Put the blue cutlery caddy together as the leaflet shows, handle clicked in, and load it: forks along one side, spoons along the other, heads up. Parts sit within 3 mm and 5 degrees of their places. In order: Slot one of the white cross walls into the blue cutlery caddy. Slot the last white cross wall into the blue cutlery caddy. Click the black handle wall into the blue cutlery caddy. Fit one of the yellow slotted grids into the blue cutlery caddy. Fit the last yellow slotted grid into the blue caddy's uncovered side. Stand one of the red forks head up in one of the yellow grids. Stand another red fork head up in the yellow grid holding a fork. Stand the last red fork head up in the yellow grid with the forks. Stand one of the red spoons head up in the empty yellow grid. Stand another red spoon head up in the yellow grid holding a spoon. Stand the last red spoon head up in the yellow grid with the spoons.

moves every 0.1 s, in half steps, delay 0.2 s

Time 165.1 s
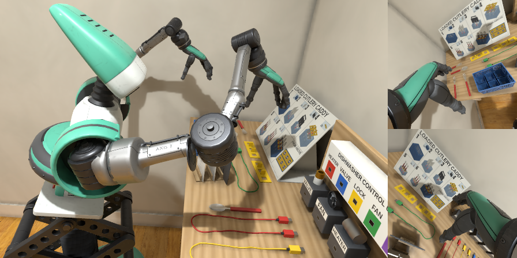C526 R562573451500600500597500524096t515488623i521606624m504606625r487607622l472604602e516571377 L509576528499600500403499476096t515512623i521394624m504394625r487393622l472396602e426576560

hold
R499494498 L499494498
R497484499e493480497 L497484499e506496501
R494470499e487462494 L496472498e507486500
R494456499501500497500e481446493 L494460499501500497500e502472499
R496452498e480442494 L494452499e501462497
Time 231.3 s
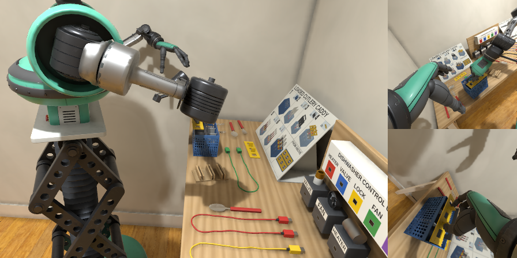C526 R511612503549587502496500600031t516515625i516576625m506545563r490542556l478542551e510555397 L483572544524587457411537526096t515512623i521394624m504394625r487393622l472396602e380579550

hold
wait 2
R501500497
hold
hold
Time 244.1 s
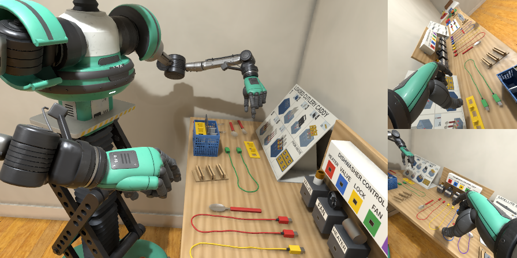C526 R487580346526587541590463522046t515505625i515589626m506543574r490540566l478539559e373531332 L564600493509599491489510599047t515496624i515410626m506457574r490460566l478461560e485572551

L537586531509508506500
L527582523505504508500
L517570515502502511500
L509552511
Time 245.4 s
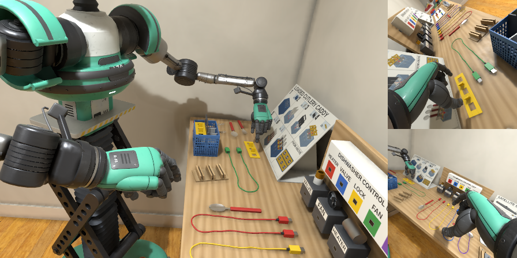C526 R487580346526587541590463522046t515505625i515589626m506543574r490540566l478539559e373531332 L575630505500600500498500600047t515496624i515410626m506457574r490460566l478461560e497574538

L497544507
L499536503
L501526502
L500518500
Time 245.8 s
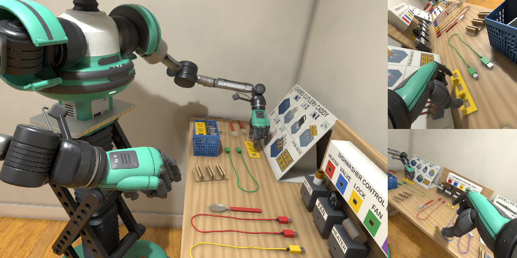C526 R487580347526587541590463522046t515505625i515589626m506543574r490540566l478539559e373531332 L575638507500600500498500600047t515496624i515410626m506457574r490460566l478461560e497576536

L500510500
hold
hold
L500498500
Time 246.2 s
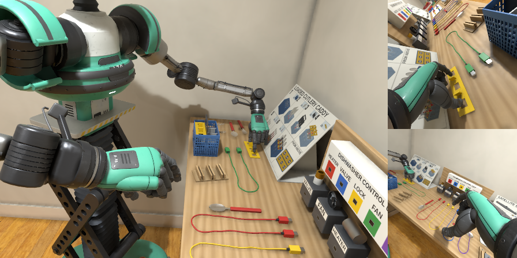C526 R487580346526587541590463522046t515505625i515589626m506543574r490540566l478539559e373531332 L575642507500600500498500600047t515496624i515410626m506457574r490460566l478461560e498577534

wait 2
Lt500494500i500503499
hold
Li500504500
Lt500495500i500506500
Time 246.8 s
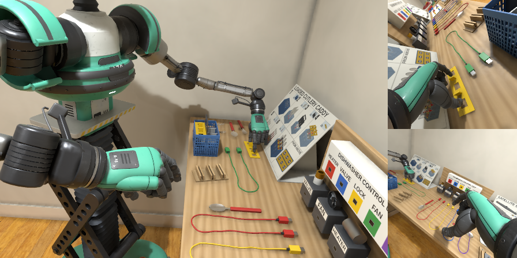C526 R487580346526587541590463522046t515505625i515589626m506543574r490540566l478539559e373531332 L575642507500600500498500600044t515493624i515412625m506457574r490460566l478461560e498577534

Lt500496500i500506500
Lt500496500i500505500
Lt500497500i500505500
Lt500497500i500505500
